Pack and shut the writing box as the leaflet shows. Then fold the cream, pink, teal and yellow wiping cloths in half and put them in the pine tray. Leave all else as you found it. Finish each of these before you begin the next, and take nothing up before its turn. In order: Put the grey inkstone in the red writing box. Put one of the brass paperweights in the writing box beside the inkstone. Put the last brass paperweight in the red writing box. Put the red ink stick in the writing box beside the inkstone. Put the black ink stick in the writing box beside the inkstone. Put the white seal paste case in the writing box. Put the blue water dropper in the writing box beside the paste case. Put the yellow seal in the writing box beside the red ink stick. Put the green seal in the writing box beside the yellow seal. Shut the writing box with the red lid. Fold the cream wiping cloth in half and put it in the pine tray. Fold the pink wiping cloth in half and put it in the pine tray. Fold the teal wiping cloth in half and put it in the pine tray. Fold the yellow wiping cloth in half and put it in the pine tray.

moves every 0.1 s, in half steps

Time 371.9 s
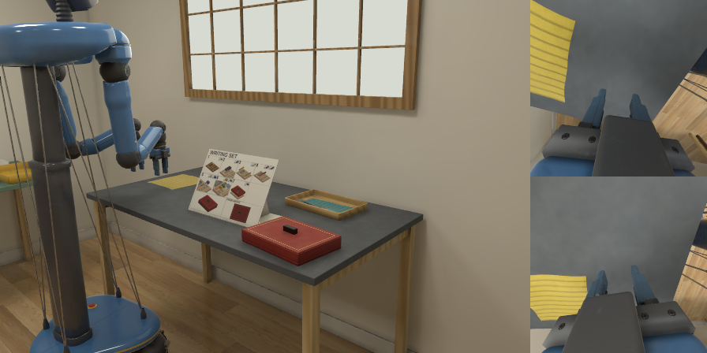C514 R369633797500600500444500417045e353595722 L332633822501600500444500417045e269595777

R517484549500504500500 L520484555500504500500
R522478560500506500500 L526478567500506500500
R525474566500506500500 L528474576500506500500
R527474569500504500500 L527474580500504500500
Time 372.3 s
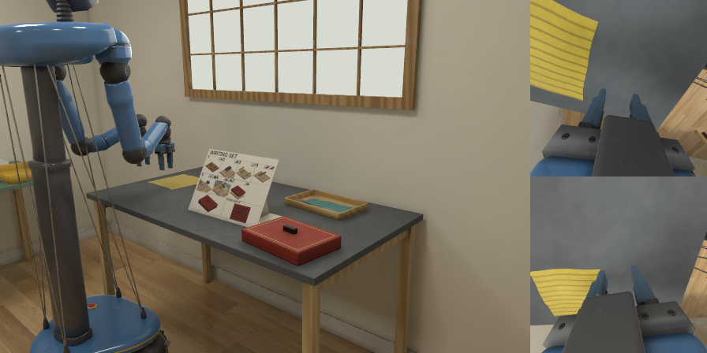C514 R373628810500600500441500419045e356593735 L338629836501600500441500419045e279593786

R526474572500504500500 L527474580500504500500
R526474572500506500500 L527474580501506502500
R525474570502506499500 L529474579503506501500
R525474570502506499500 L528474577502506499500
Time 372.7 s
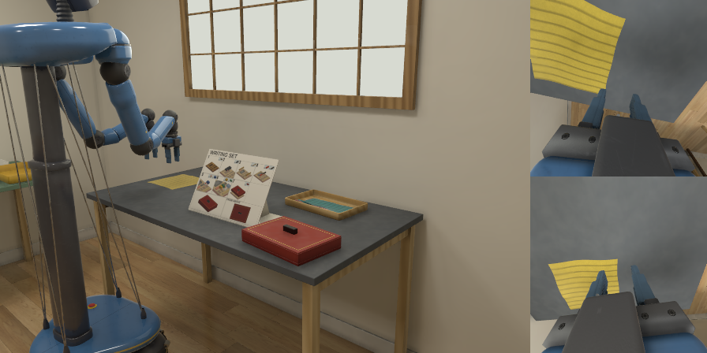C514 R379623826500600500438500421045e361586751 L344623854500600500438500421045e290586800

R524474568500506500500 L528472577500506500500
R525474570500506500500 L528472577500506500500
R525474570503504501500 L529474579502504499500
R525472570503504501500 L527474580502504499500
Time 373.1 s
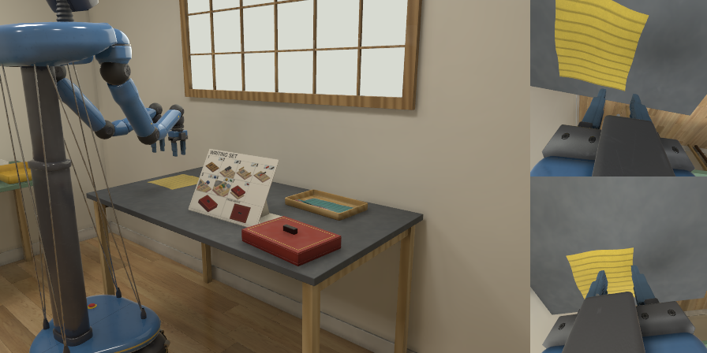C514 R385617841500600500435500424045e365576766 L350618871500600499435499424045e299576813

R524474568502506499500 L527474578502506499500
R523476562502506499500 L525476570502506499500
R519480553500504500500 L522478558
R513484536500502500500 L515484540500502500500
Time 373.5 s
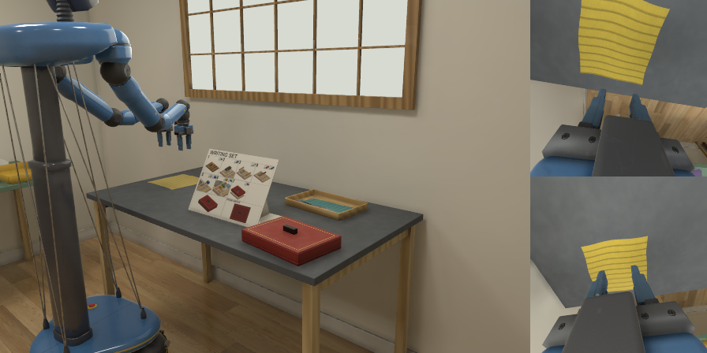C514 R390613855500600500432500427045e369563779 L356613887500600500432500427045e306562825

R508490521502502499500 L509490522500502500500
R504494509 L503494510
hold
hold
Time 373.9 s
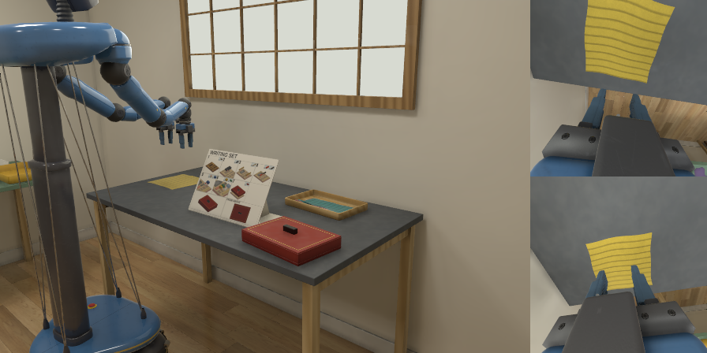C514 R391611858500600500431500427045e370560781 L357611890500600500431500427045e307558828

hold
hold
hold
hold
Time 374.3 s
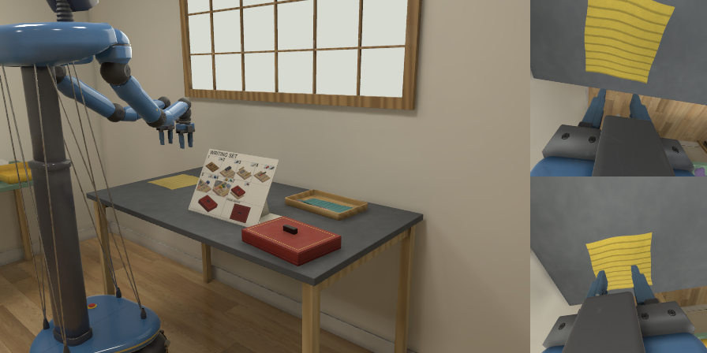C514 R391611858500600500431500427045e370560781 L357611890500600500431500427045e307558828

R499502498 L500502500
R499510498e500510500 L500510500e500512500
R500522500e501522502 L500520500e499526498
R500532500e501534502 L500532500e499536498
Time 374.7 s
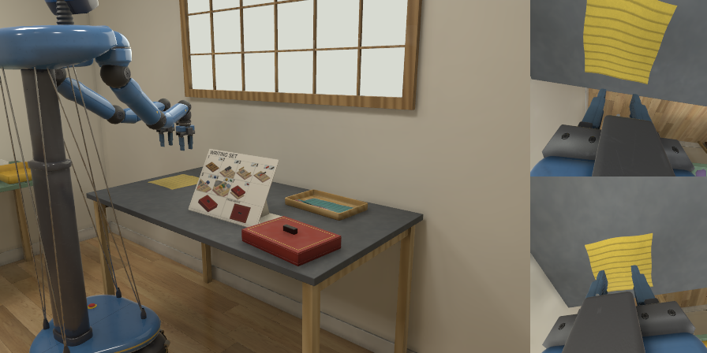C514 R391614858500600500431500427045e370562781 L357614890500600500431500427045e307561828

R500542500e500538500 L500542500e499540498
R500550500e500540500 L500552500e499542498
R500548500e500540500 L500550500e499542498
R500542500e500540500 L499540498e500542500
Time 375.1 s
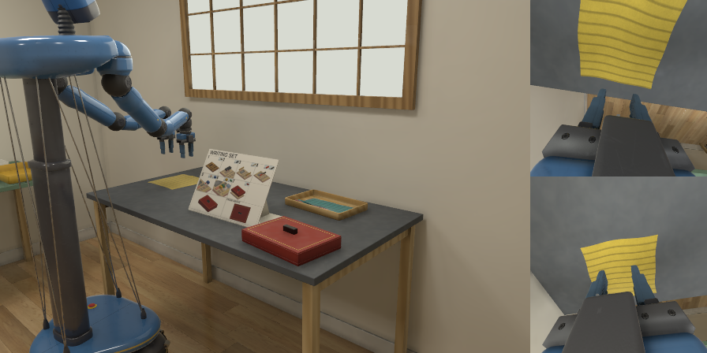C514 R391626858500600500431500427045e370571781 L357626890500600500431500427045e307570828

R499538498e500540500 L502536499e500542500
R499538498e500540500 L500540500e500542500
R500540500e500540500 L500540500e499542498
R500542500e500540500 L500540500e499542498
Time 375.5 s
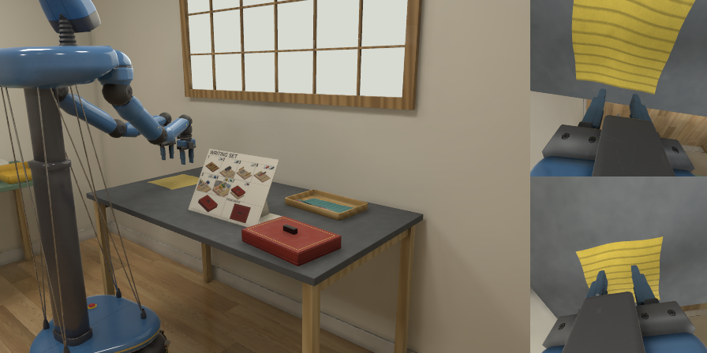C514 R391635858500600500431500427045e370580781 L357635890500600500431500427045e307579828

R500538500e500540500 L500538500e499542498
R500536500e500540500 L499538498e499542498
R500538500e500540500 L499538498e499542498
R499540498e500540500 L500540500e500542500
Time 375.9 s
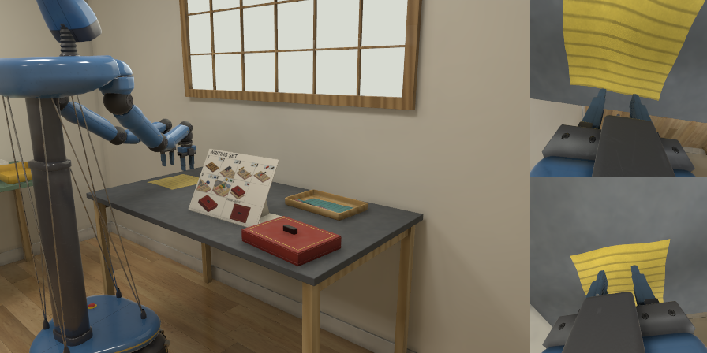C514 R391643858500600500431500427045e370590781 L357644890500600500431500427045e307588828

R499542498e500540500 L500540500e500542500
R500540500e500540500 L500540500e500542500
R500540500e500540500 L500540500e500542500
R500538500e500540500 L500538500e500542500
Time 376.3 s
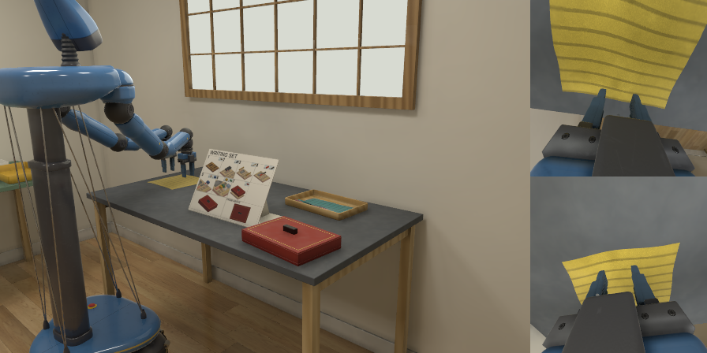C514 R391653858500600500431500427045e370599781 L357653890500600500431500427045e307597828

R499534498e500540500 L500534500e500542500
R499522498e501534502 L500524500e500538500
R498510501e501518502 L499510498e500522500
R498502501
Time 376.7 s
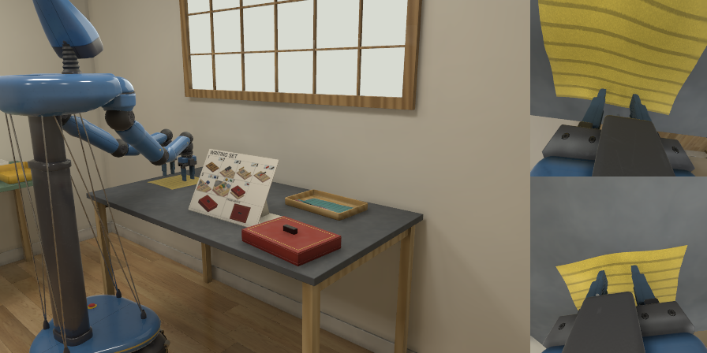C514 R391657859500600501431500427045e370606781 L357657890500600500432500427045e307604828

R499500498
hold
hold
R500502500 L500502500
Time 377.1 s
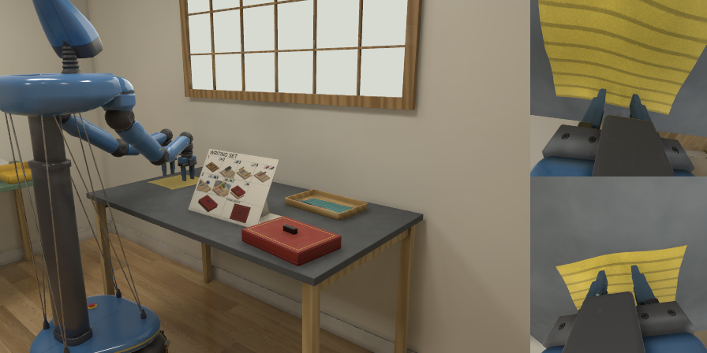C514 R391657858500600501431500427045e370606781 L357657890500600500431500427045e307604828

R500506500 L501506502
R500510500 L501510502
R500516500498502501500 L501516502502502499500
R498520501 L500520500
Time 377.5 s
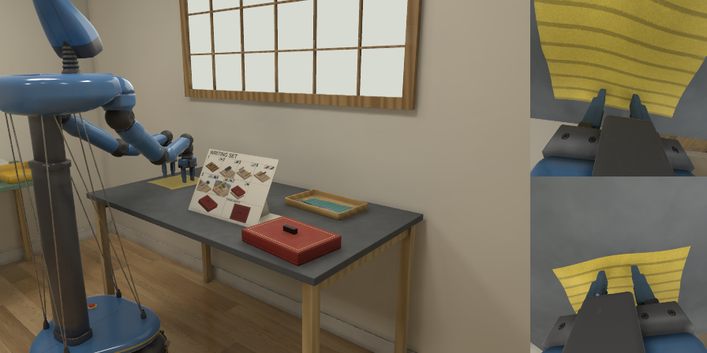C514 R391660858500600500431499428045e370605781 L357660891500600500431500428045e307604828

R498518501 L500518500500502500500
R500512500 L501512502
R499506498 L501506502
hold
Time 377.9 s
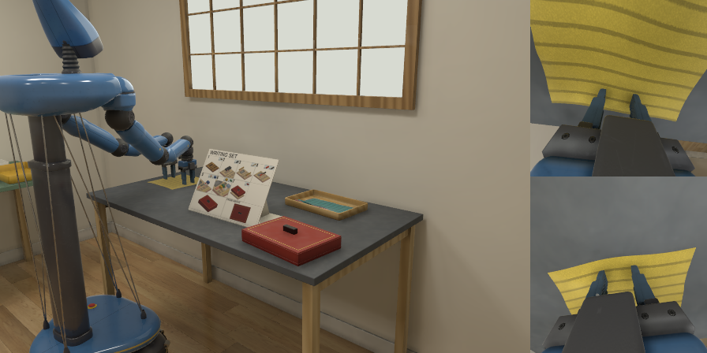C514 R391662858500600500431499428045e370606781 L357662891500600500430500428045e307604828

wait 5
L497500499
hold
hold
hold
R500500500 L500500500
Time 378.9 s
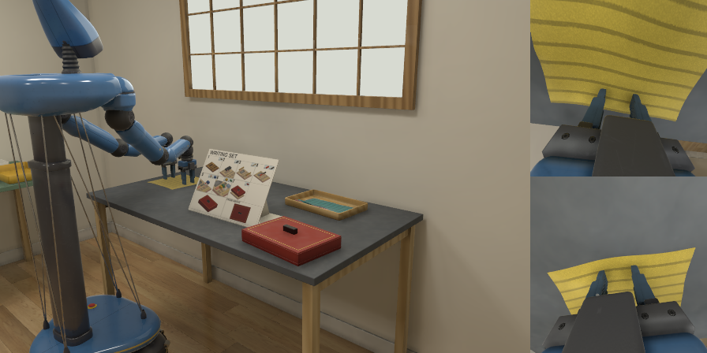C514 R391662858500600500431499428045e370606781 L357662891500600500430500428045e307604828

R500504500 L500504500
R500504500 L500506500
R500502500 L500506500
R500502500 L500506500
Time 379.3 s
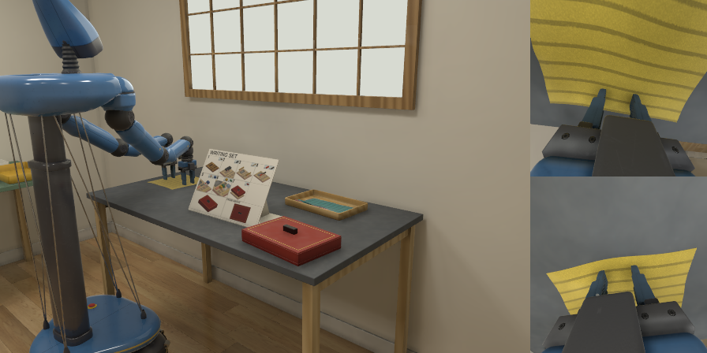C514 R391663858500600500431500428045e370606781 L357663891500600500430500428045e307604828

R500504500
R500506500
R500506500 L500508500
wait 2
R500506500500500500495 L500508500500500500495
R500508500
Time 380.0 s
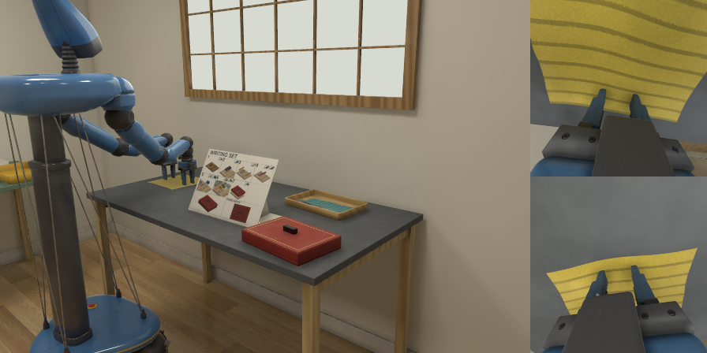C514 R391663858500600500431500428045e370606781 L357663891500600500430500428045e307604829

L500508500500500500495
hold
hold
hold
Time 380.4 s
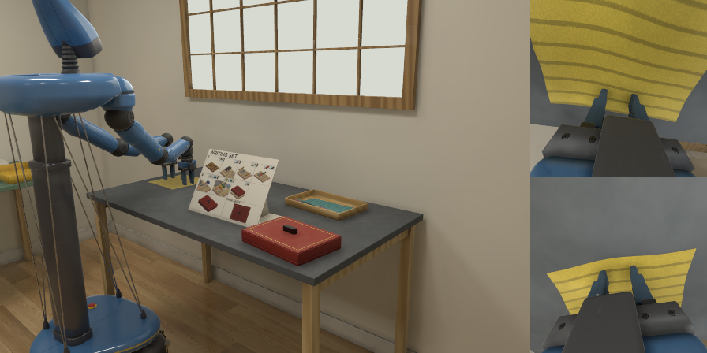C514 R390663858500600500431500428040e370606781 L357663891500600501430500428040e307604829

R500506500500500500494 L500508500500500500494
hold
R501508502
hold
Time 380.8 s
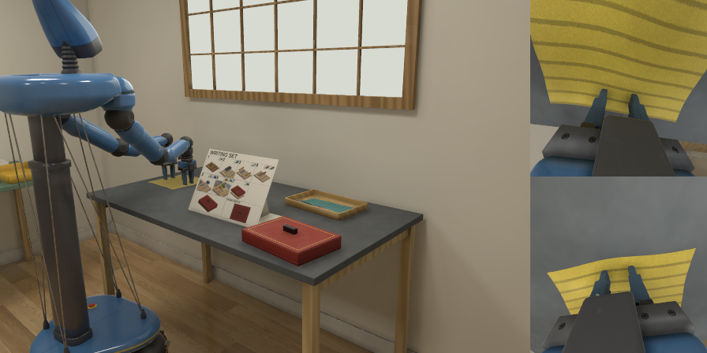C514 R390663858500600500431500428035e370606781 L357663891500600501430500428037e307604828

hold
hold
R503506501498500501495 L501508502499500498494
hold
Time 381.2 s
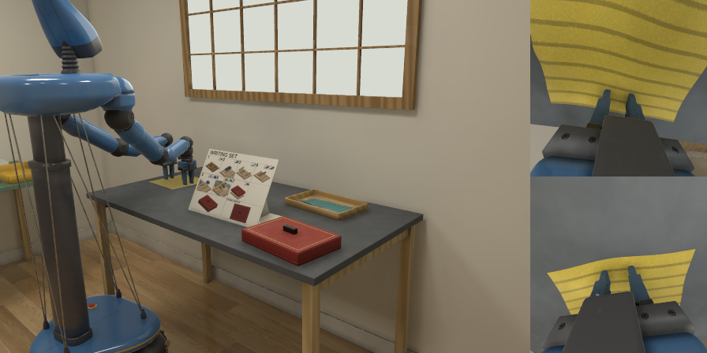C514 R390663858500600500431500428035e370605782 L357663891500600500430500428030e307604828

R500508500 L500508500500500500500
R500508500
hold
hold
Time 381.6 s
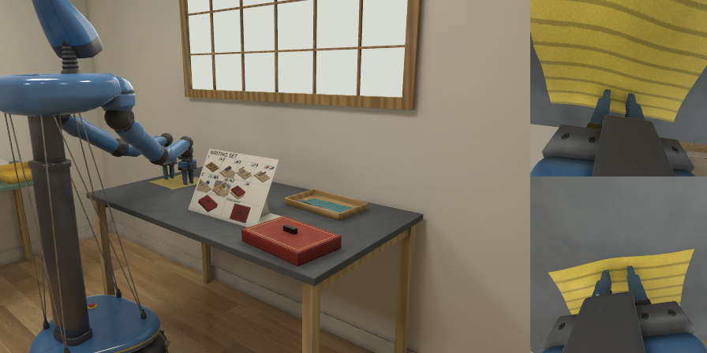C514 R391663858500600500431500428031e370605782 L357663891500600500430500428030e307604828

R500508500500500500494 L501510502500500500495
hold
hold
hold
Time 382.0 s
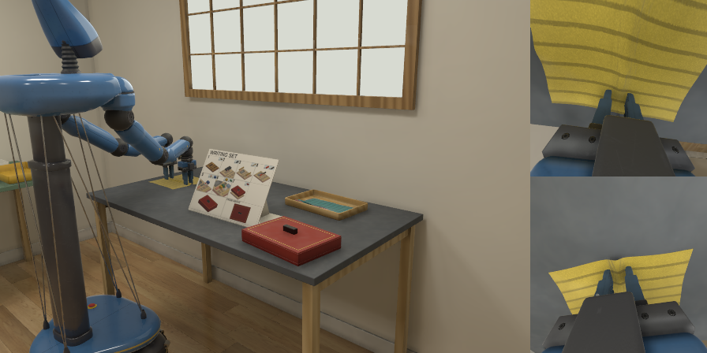C514 R390663858500600500431500428025e370605782 L357663891500600501430500428026e307604828

R500510500
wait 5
R500508500498500501495 L500508500500500500494
hold
hold
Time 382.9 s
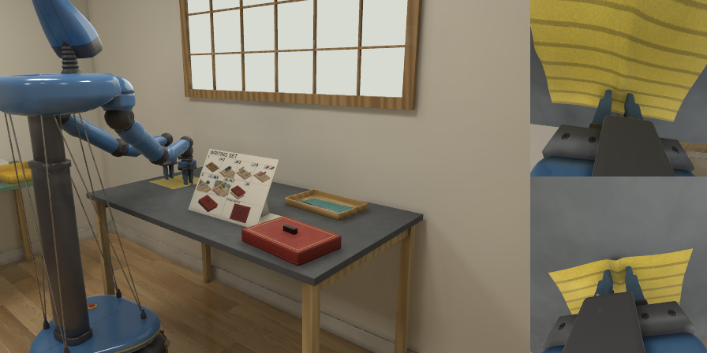C514 R391663858500600499431500428025e370605782 L357663891500600501430500428021e307604828

hold
hold
R500506500
R500506500500500500494 L500508500500500500494
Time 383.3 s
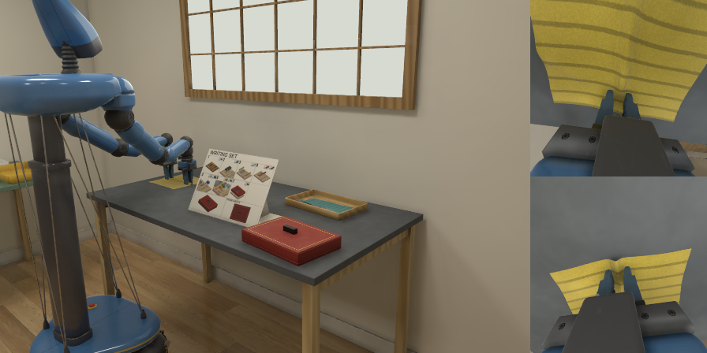C514 R391663858500600500431500428015e370605782 L357663891500600501431501428015e307604828

hold
R502508499 L500508500
hold
R500506500500500500495 L500508500498500501494
hold
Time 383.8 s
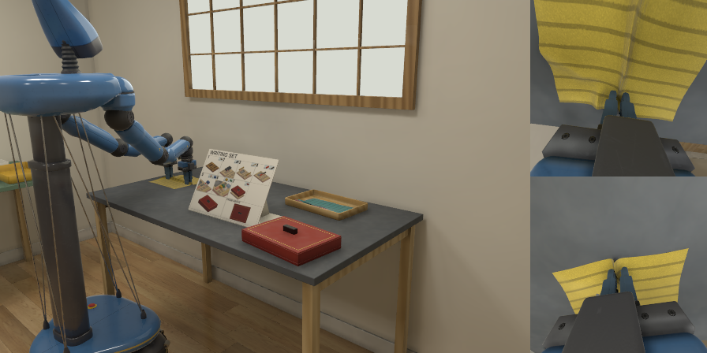C514 R390663858500600500431500428011e370606781 L357663891500600501431500428009e307604828

hold
hold
R502508499498500501497 L500508500500502500497
R502508499498500501497
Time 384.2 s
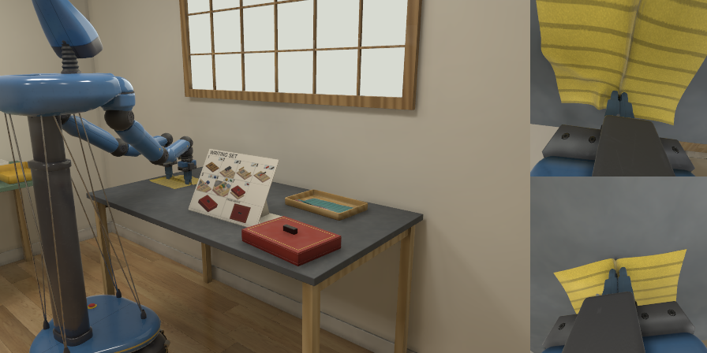C514 R390663858500600500431500428006e370605782 L357663891500600501430501428004e307604828

R502506499 L500510500500500500503
hold
R500506500500500500495 L500508500500500500495
hold
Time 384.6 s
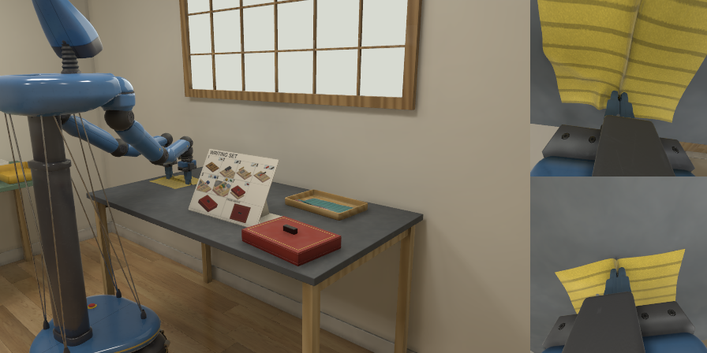C514 R390663858500600500431500428002e370605781 L357663891500600501430501428005e307604828

R502508499
L499510498
hold
L500510500498500501500
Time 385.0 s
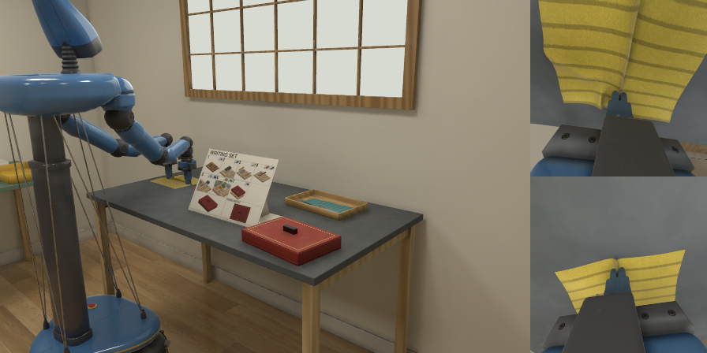C514 R390663858500600500431500428002e370606781 L357663891500600501430501428002e307604828

hold
R500506500
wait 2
L501500502
L500498500500500500528
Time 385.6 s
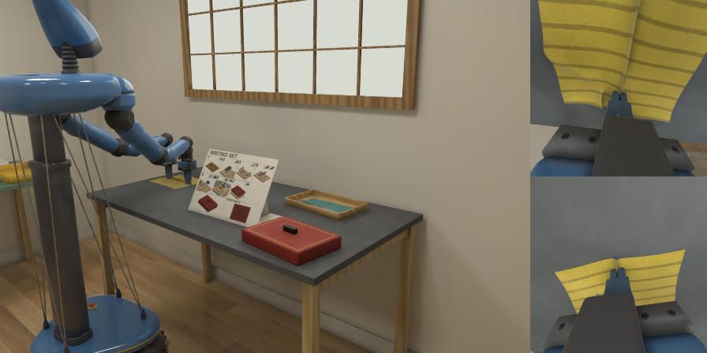C514 R390663858500600500431500428002e370606781 L357663891500600501430501428002e307604828

L500498500
R502506499
hold
hold
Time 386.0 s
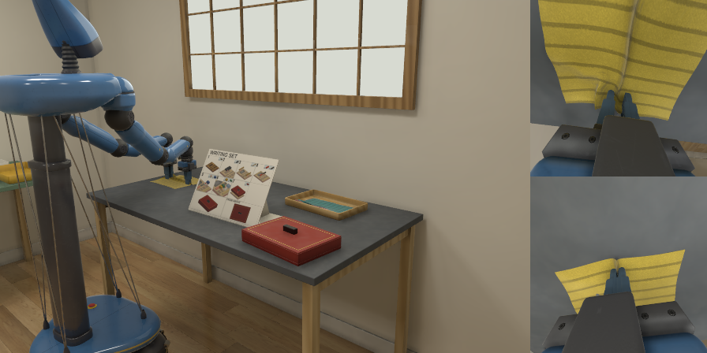C514 R390663858500600500431500428002e370606781 L357663891500600501430501428024e307604828

hold
hold
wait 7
L500494500
L500486500
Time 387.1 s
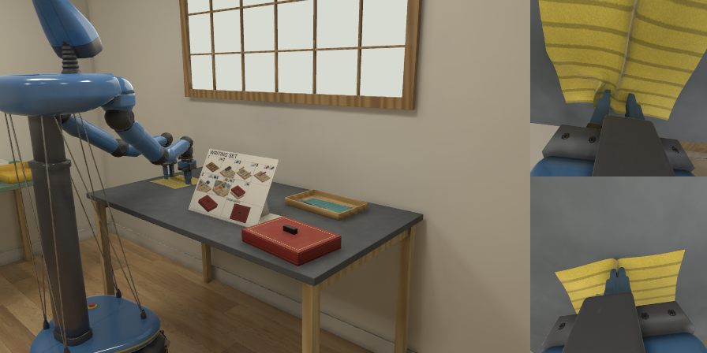C514 R390663858500600500431500428002e370606781 L357662891500600501430501428030e307604828

L502476499
L507472497
L513476489
L516482483
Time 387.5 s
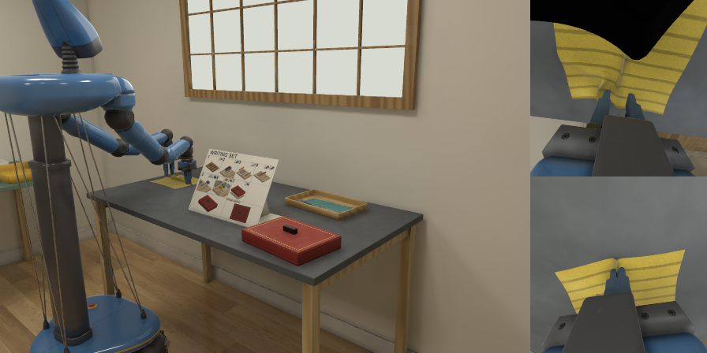C514 R390663858500600500431500428002e370606781 L358657890500600501430501428030e308604828

L515488486
L513492489
L508496494
hold
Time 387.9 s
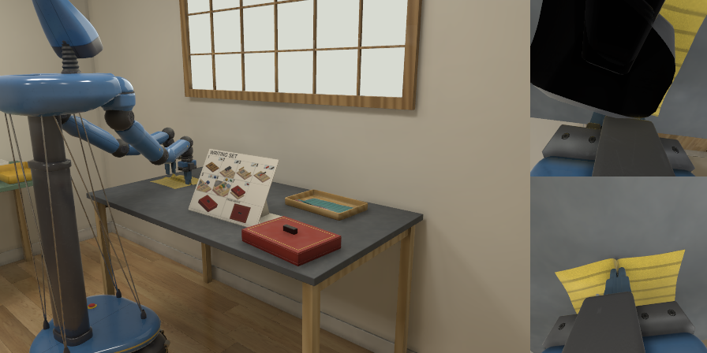C514 R390663858500600500431500428002e370606781 L361655887500600501430501428030e309604826

hold
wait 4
L503504501
L503508501
L504512498
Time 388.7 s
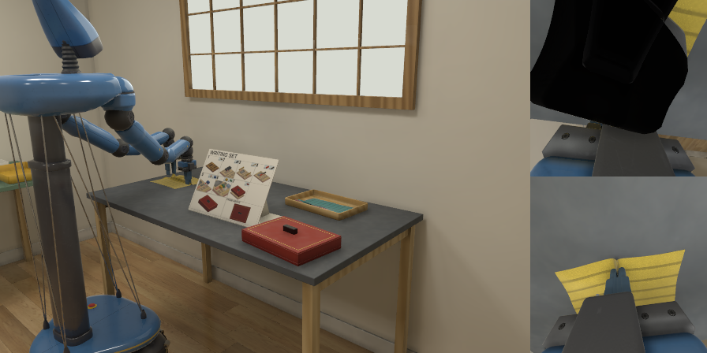C514 R390663858500600500431500428002e370606781 L361656887500600501430501428030e309604827

L504516498498500501500
L504518500
L504518500
L504518498
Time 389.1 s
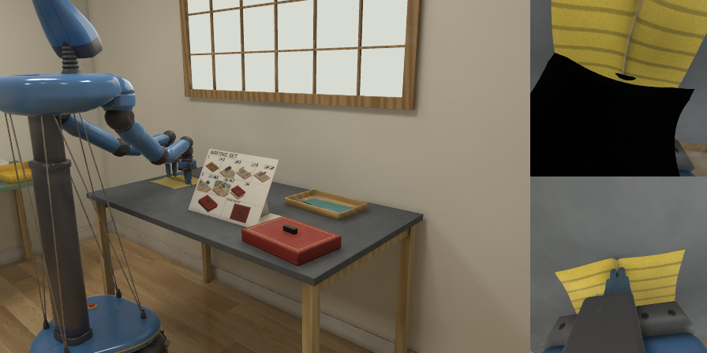C514 R390663858500600500431500428002e370606781 L362659887500600500430500428030e310603827

L502518499
L501514502
L501510502
L501506502
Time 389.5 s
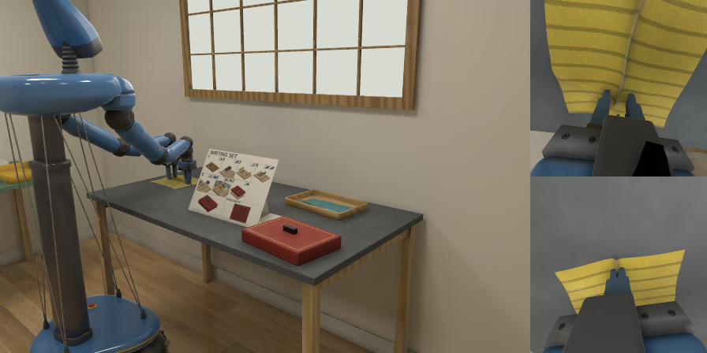C514 R390663858500600500431500428002e370606781 L362662887500600500430500428030e310603827

L500502500
hold
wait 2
L500502500500500500494
hold
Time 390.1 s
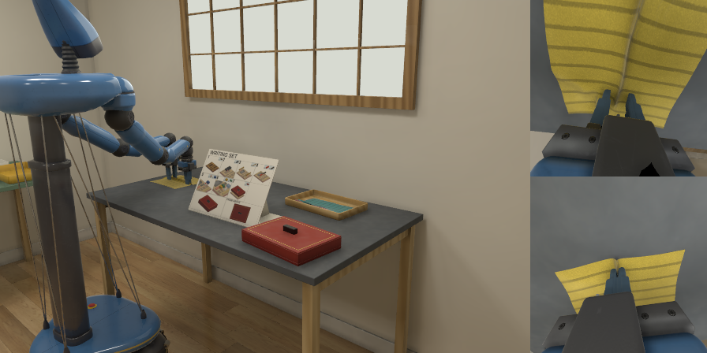C514 R390663858500600500431500428002e370606781 L362662887500600500430500428030e310604827

hold
L501500502
hold
hold
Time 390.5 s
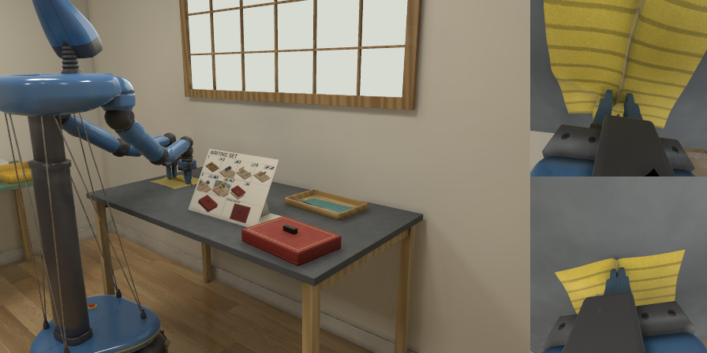C514 R390663858500600500431500428002e370606781 L362662887500600500430500428024e310603827

L500500500500500500494
hold
hold
L503500501500500500494
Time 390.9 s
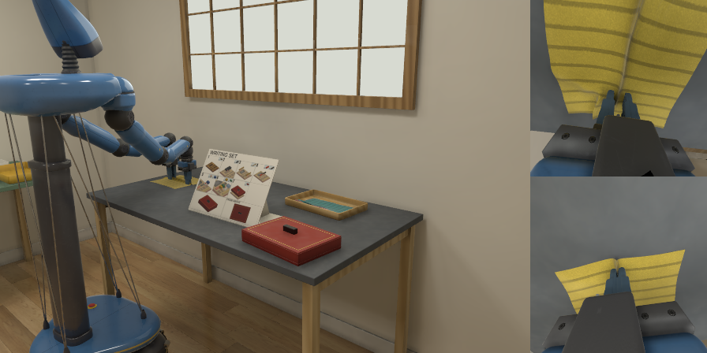C514 R390663858500600500431500428002e370606781 L362662887500600500430500428012e310604827

hold
L500502500
L500502500500500500496
hold
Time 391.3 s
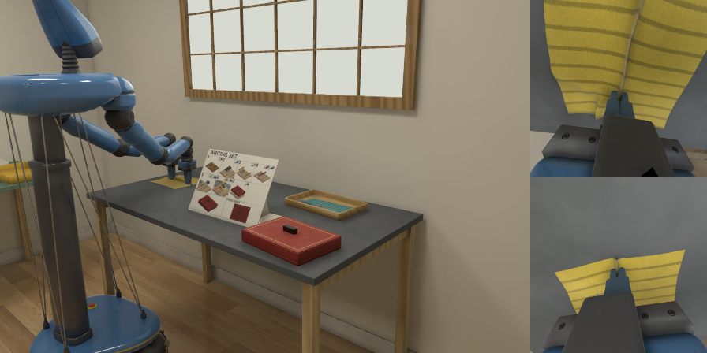C514 R390663858500600500431500428002e370606781 L362662887500600500430500428005e310604826

L500500500498500501495
hold
hold
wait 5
R502502499 L501496502
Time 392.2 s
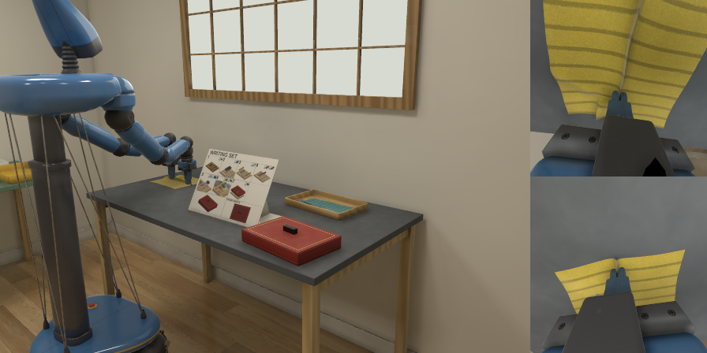C514 R390663858500600500431500428002e370606781 L362662887500600499430499428002e310603827

R502490499e500484500 L501484502e499484498
R500470500e500466500 L500466500e499468498
R500452500e500456500 L500452500e499460498
R499448498e500460500 L499450498e499462498
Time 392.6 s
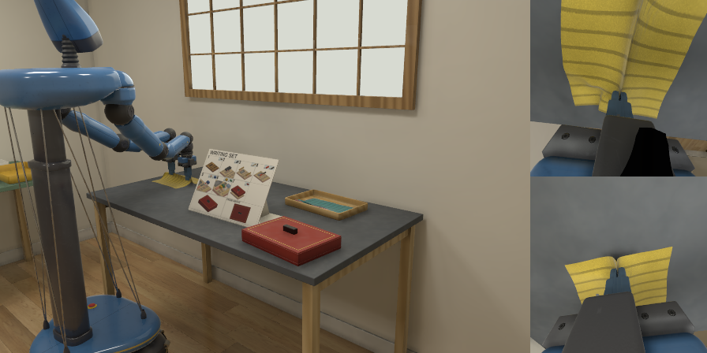C514 R391656858500600500431500428002e370600781 L362654887500600500430500428002e310597827

R499456498e500462500 L499458498e499464498
R500464500e500462500 L500464500e499464498
R500466500e500462500 L500464500e499464498
R500472500e500462500 L500470500e499462498
